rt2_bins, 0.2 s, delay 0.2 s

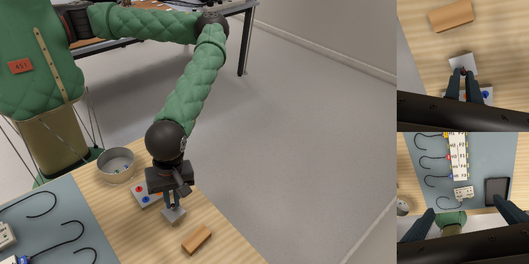R 684 -362 1107, 0 0 -100, 0 -100 0, 110. L 851 26 856, 8 -5 -100, -50 -87 0, 12. Camera 1161 -207 1461, -51 53 -68, 71 70 2

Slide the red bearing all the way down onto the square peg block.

0 128 128 128 128 128 128 0 128 128 128 128 128 128 255
